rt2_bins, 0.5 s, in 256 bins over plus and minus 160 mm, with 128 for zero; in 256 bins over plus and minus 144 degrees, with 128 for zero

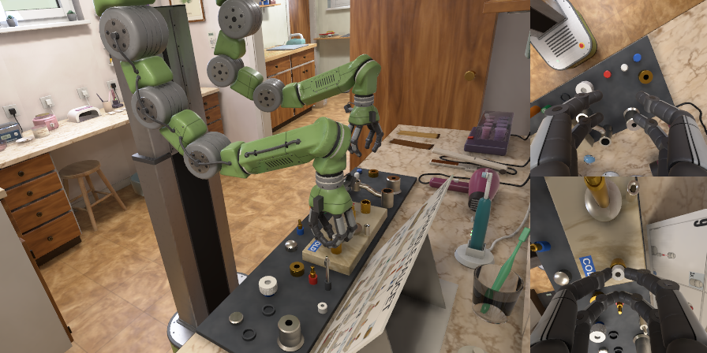R 521 -119 86, 1 0 -100, 98 -18 1, 12, tips 18 -14 146, 18 14 145, -18 5 142, -18 -5 142. L 438 309 142, 1 0 -100, 51 86 0, 46, tips 19 31 147, 18 -31 147, -18 -30 147, -18 30 147. Base. Camera 816 -739 593, -54 72 -43, 82 56 -10

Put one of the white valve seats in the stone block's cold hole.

0 128 128 134 128 128 128 226 128 106 139 128 157 144 128 149 141 128 107 141 128 128 128 128 128 128 162 128 128 128 128 128 128 128 128 128 128 128 128 128 128 128
